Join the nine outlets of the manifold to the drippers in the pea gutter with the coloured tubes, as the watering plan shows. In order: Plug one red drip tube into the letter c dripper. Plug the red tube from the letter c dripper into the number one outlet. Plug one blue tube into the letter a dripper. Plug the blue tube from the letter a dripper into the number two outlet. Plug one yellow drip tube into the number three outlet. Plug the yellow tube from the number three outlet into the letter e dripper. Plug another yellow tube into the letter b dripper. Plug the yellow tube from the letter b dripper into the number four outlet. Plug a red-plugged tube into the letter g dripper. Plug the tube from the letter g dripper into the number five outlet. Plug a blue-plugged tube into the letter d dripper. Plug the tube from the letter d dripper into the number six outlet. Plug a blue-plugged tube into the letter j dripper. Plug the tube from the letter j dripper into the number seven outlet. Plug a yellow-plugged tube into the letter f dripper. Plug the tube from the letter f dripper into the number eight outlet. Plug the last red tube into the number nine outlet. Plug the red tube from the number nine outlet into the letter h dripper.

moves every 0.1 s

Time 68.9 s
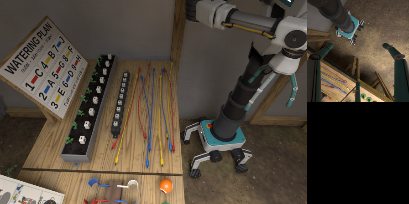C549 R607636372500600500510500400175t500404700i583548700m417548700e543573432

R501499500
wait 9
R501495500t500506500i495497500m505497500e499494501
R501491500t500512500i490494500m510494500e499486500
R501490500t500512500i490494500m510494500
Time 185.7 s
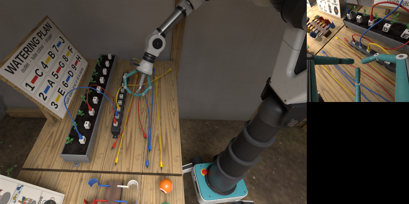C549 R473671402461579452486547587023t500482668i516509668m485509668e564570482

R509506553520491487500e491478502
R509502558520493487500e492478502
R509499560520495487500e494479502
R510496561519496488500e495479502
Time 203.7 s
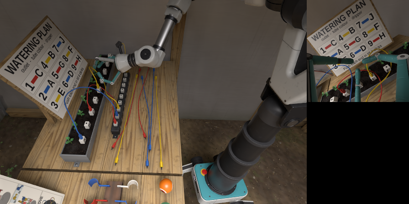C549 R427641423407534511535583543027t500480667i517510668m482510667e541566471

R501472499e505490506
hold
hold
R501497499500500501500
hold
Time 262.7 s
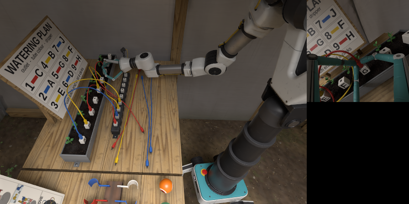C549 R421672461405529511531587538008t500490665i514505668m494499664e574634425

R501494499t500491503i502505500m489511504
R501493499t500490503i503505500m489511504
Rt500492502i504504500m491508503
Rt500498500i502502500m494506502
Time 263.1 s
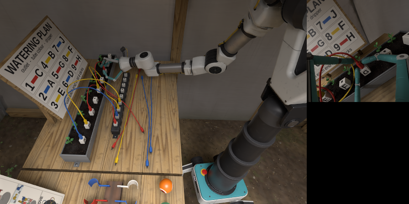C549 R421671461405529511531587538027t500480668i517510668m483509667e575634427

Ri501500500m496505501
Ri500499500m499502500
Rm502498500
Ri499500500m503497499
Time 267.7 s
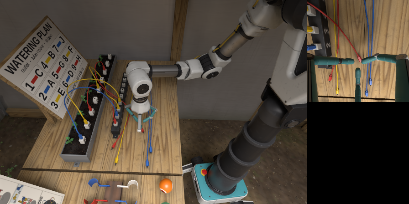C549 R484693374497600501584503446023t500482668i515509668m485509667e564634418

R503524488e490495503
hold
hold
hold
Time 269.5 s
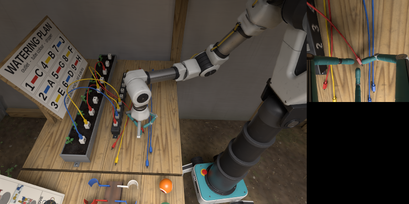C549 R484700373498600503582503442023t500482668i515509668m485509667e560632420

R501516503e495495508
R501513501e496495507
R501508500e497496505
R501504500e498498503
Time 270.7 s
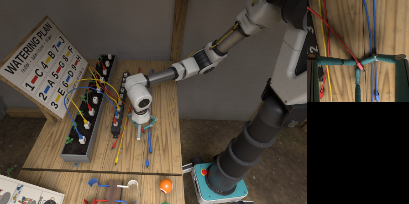C549 R484705374497600506580506441015t500488667i513508667m487507666e559630422

R501496499e497498504
R501491499499500500500m504499499e494495508
R500486499498500499500i495497498e490491514
R500481499497500499500m504500499e488487518
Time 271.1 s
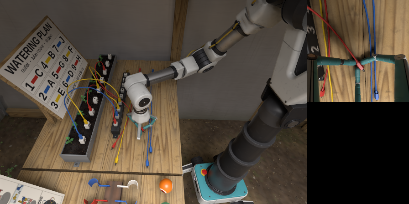C549 R484704374497600506580505441014t500488667i513507667m488506666e558629424

R501476500496500498500e486484522
R501474500495500498500e486483522
R501479500496500498500e489487517
Re493492510
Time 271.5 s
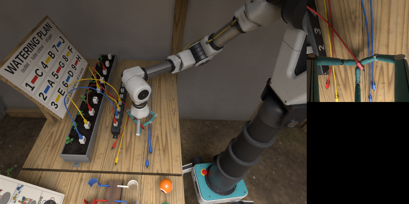C549 R484697374499600501580502441014t500488666i513507668m489506666e554624430

hold
hold
hold
R500489502498495502500t500503499i493496496m505500498
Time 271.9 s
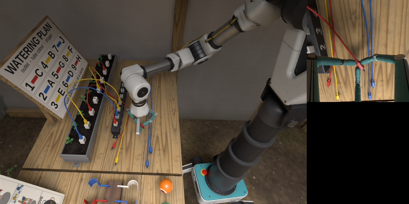C549 R484696374500600500581500441014t500488666i513507668m489506666e553624431

R498480505496490504500t500506497i490494494m508498496
R495467509494484508500
R494459512492479510500t500507496i489494494m508495496
R493451514490475512500
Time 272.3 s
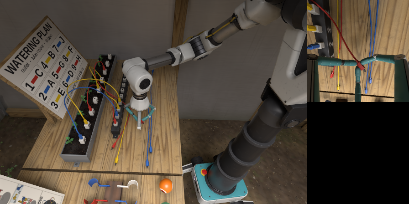C549 R482688376494600495588503452010t500490665i513508667m491505665e554621438

R492446516489472514500
R491441517489470516500
R490439517490469518500
R490438517492469519500e519470544
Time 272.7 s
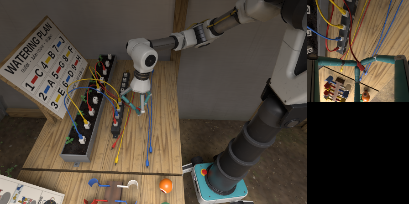C549 R478671380482596480597515481009t500491665i512509667m491503665e558612453

R490438517493470521500
R490439518493472522500
R489440520494473524500
R486443526495478526500
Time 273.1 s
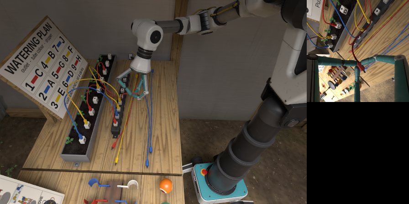C549 R474652385469588465593536509009t500491665i512509667m491503665e565603465

R482447532497483529500
R479450537498488532500e544468535
R478453540499491534500e548472530
R477454541502494535500
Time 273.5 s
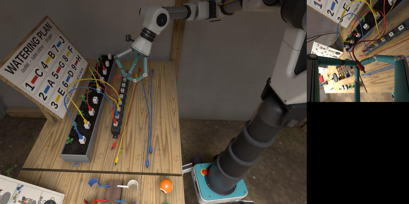C549 R468637394452576457577560521009t500491665i512509667m491503665e577593476

R477455542505496536500
R476455541508499536500
R477458539510500536500
R480471536510501533500
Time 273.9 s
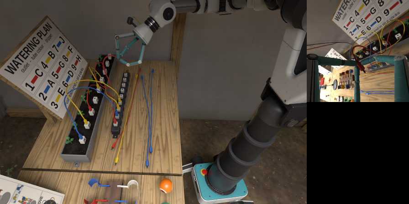C549 R457620409426553458544585529009t500491665i512509667m491503665e589588481

R484489532509502529500
R489518524506503522500
R494543516503503516500e521525486
R498560510501503511500e521543472
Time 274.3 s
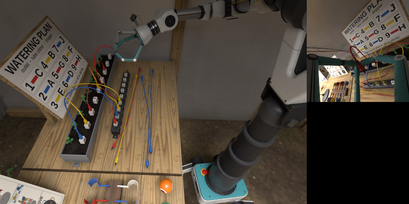C549 R452620418414535463521591536009t500491665i512509667m491503665e597594478

R500565508500503509500e525565452
R501566506500503508500e527580432
R501571504500502508500e525588412
R501577503500502508500e518587395
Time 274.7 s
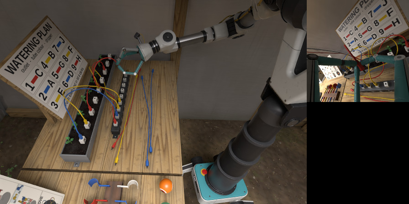C549 R452638422411528465515592535009t500491665i512509667m491502665e604614462

R500578502500502508500e507576390
R500575502500502508500e495559399
R498566499500502507500e485540419
R496558498e479525440
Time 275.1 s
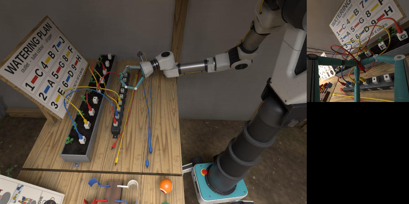C549 R451664423408520466507594534009t500491665i512509667m491502665e605635431

R494546496500501503500e477515459
R494536497
R495523497
hold
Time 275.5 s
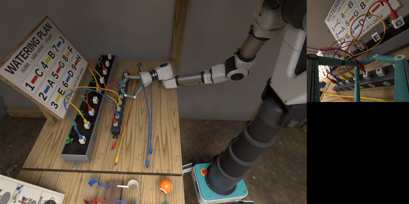C549 R449677423407517467505594534009t500491665i512509667m491502665e598639419

hold
hold
hold
hold
R500500495500500504500
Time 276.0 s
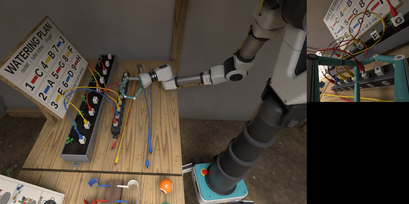C549 R448679422407517467505594534009t500491665i512509667m491502665e597639419

R498501490499500507500t500504499i492493495m505500498
R497503488498500507500t500503500i492494496m504500499
R497503490i493494496
R497504494i493494496m503500499
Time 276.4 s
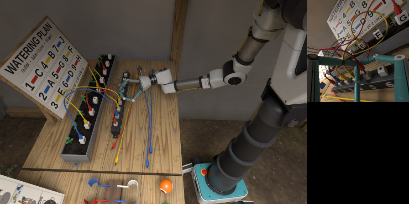C549 R447679420406511467499594533009t500491666i512509668m491503665e594640413

R498504496t500503499i493494496
R498504498t500502499m503501499
R499503498
R501502499
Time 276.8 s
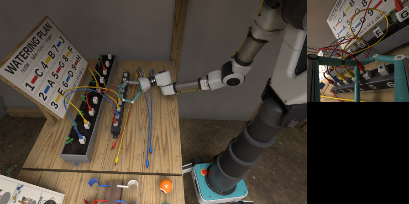C549 R446681419406510467499594533009t500491666i512509668m491503665e592641412

R502502499501500499500
R503502500504500496500
R504501499508500493500i494495497
R506501500511499490500m502501500
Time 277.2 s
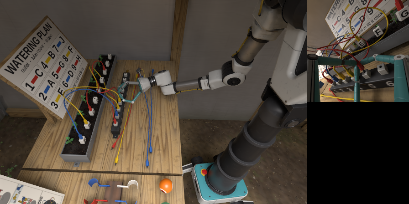C549 R447682419407514467502593536009t500490666i512508668m491503666e594640413

R506500500512499488500
R507500501513498487500i493496496m502501499
R506500500512498488500
R506500500509498491500
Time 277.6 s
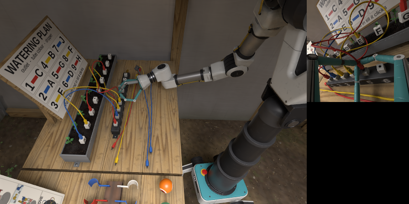C549 R448683419410531469513587548010t500490666i512508669m491503666e599637427

hold
hold
R502500499
hold
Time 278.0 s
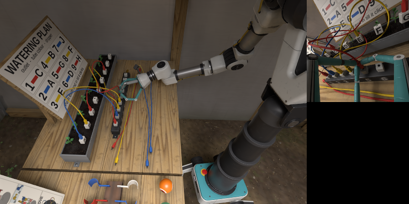C549 R449683419412536469516584551010t500490666i512507669m490503666e599634433

Rt500502500i493497496m503500498
Rt500504499i491497495m505499497
R502501498t500507497i487494493m509497495
R502503498t500510495i485493491m511495493
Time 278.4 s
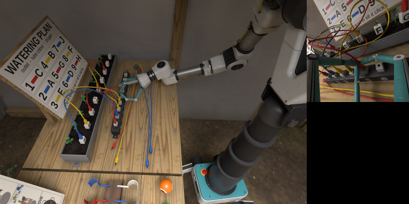C549 R449683419412536469516584551009t500491666i512508668m491502666e599634433

R502505498i485492490
R502506498i484491490m509498495
R502508498t500507496m509500496
R502510498
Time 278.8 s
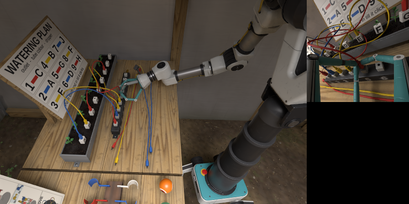C549 R449684419412536469516584551007t500492665i512508668m493499664e599634432

R503511499
R503510500
R502508499
R501507498m508502497
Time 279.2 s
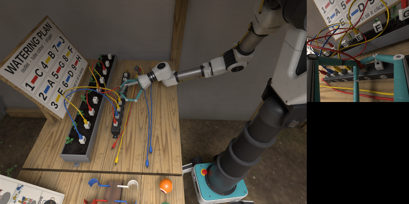C549 R450685419412536469516584552007t500491665i512507668m493498664e599635431

R500507497
R499507497
R499507498
R500507499i483493490m508503498
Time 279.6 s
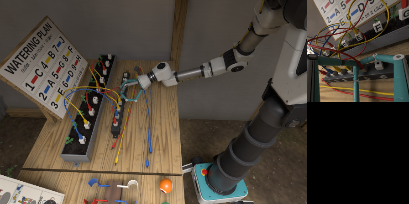C549 R449685419412536469516584552007t500491665i512507668m493498664e598635431

hold
R501507499
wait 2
R501502499i483493489m508504498
R501498500t500506497i487494492m505502498
R501496500t500502499i495498498m502501500
R501496500t500499500i500499500m500499500
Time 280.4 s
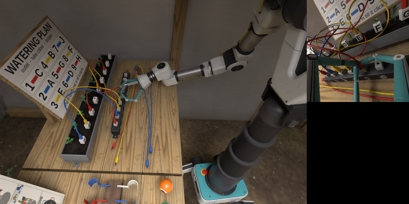C549 R450685419412536469517584552007t500491665i512507668m493499664e599634432

R501494499t500498500i501500500m499500500
R501493499t500498500i502500500
Rt500497500i502501499m498501499
Rt500494500i505502499m494505500
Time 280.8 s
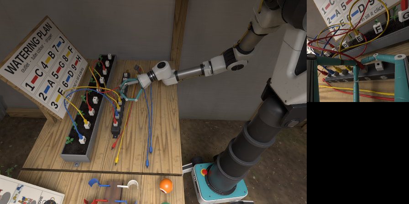C549 R450684419412536469516584551012t500488665i515508668m491499664e600634433

Rt500492501m492508502
Rt500494502i502501500m493508503
Rm496506503
Ri499500500
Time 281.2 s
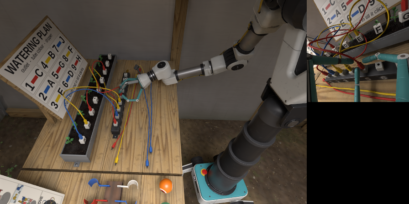C549 R450684419412536469516584551026t500480667i518510668m483508667e600634433

Rt500500501
R503498500
R506497501
R512494503
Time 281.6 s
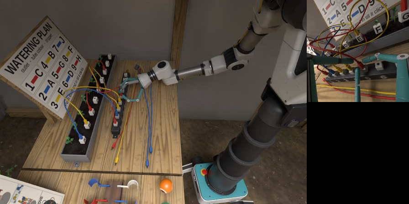C549 R450683420412536469516584551027t500480668i518510668m483509667e600634433

R518492506
R526488509m500501500
R532484510500501500500
R537483508496508499500t500503498i496498498m503498498
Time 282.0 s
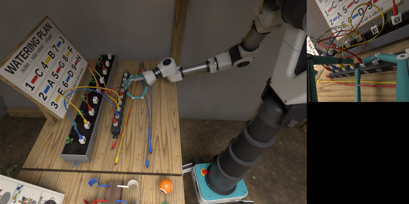C549 R458680422412536470517584551027t500480668i517510668m483510667e607632436

R538482503490516498500t500502500i498499500m502499500
R533484488481521496500t500502499i497499499m503498499
R526486471473523494500t500500501i500500501m500500501
R519488455467521491500
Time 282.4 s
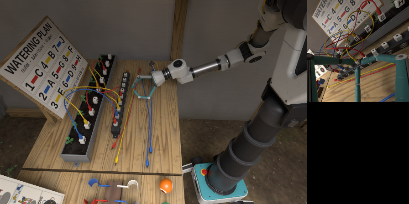C549 R467676421409536480528590533021t500483667i515509667m486508667e619628440

R515490446464518489500m499501501e489476541
R514492441463514486500
R514494438464510483500
R514494436466507480500
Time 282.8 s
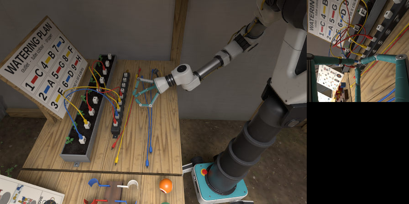C549 R471673401411541480544589486022t500482667i515509668m485509667e615621452

R514494436468505478500
R514496437470505475500
R514499438472505472500
R514503440474507468500e449494509
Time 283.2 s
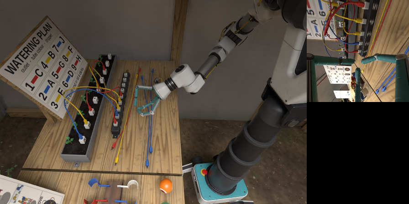C549 R476673381422554469562565456022t500482667i515509668m485509667e602617459

R513507442476509464500e447499501
R513510443479510461500e445505490
R513511442484511459500
R514511441490511458500
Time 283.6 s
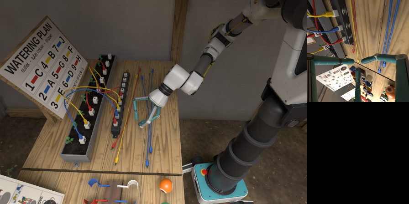C549 R480678363443573463574525437022t500482667i515509668m485509667e586619456

R514511439496511459500
R514510438504511460500
R514511438511511463500
R513512440517512467500
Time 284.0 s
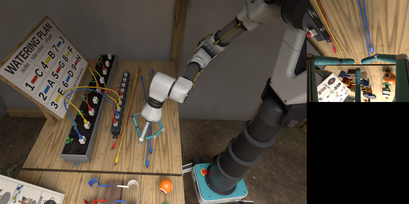C549 R486684345474592470569496428022t500482667i515509668m485509667e565626439

R512515444521512472500
R511520453521512478500
R509525462519510484500
R507528471515509489500
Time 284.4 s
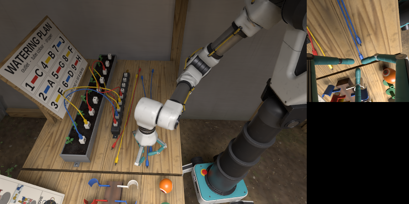C549 R490691332495600492558496419022t500482667i515509668m485509667e550629412

R505526478511507493500
R504518486507505496500
R503510493
hold
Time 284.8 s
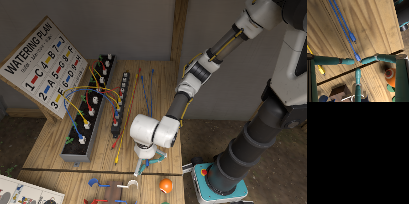C549 R491697328500600500554500416022t500482667i515509668m485509667e547628400

hold
hold
R500507503497501500500
R500514507495503500500
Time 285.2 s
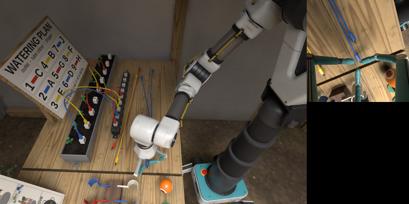C549 R491698328500600500554500416022t500482667i515509668m485509667e547629400

R500520510494504500500
R501520509495504500500
R501517506
R501514502498501500500
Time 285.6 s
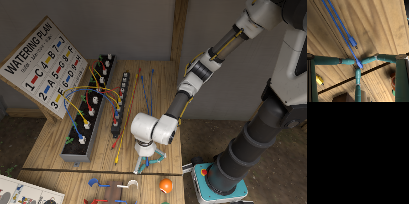C549 R491704331500600494550495414022t500482667i515509668m485509667e550630404

R501509500
R501505500
Rt500498502
Rt500501502i497499500m502498500
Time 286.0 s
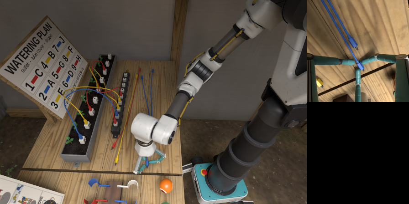C549 R491705331500600493550494414021t500484666i515509667m485509667e550630404

R502503499500500500500t500503502i496498500m504497500
Ri496497500
R502503498t500503502i501500500m500501500
Rt500499501i498499499m502500499
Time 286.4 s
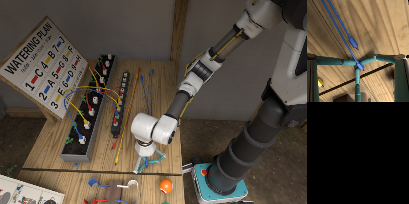C549 R491705331500600493550494414016t500488666i514508668m486507668e551630405

Rt500501499i495497497m506498497
Ri494496497m506497497
R502499498i494497498
R502494499e503501500
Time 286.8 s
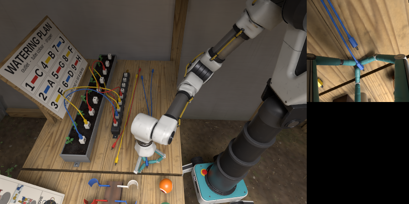C549 R491706331500600493550494414014t500488665i513507666m488506667e551630404

R502488499
R502482500t500502500m504500499
R502476501
R501474503
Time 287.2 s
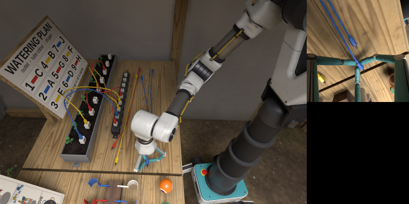C549 R491700331500600493550494414013t500488666i513507667m489505667e551630405

R500479503
R500487502
hold
hold
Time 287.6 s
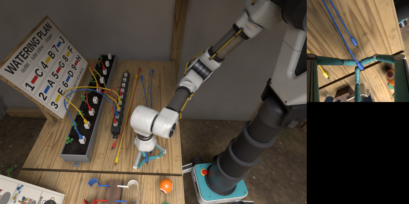C549 R491696332500600493550494414013t500488666i513507667m489505667e550630406

Rm503501499
Rt500502499
R501498500500499501500t500503498i493496496m504500499
R499493503502496505500t500506497i490494495m509496496
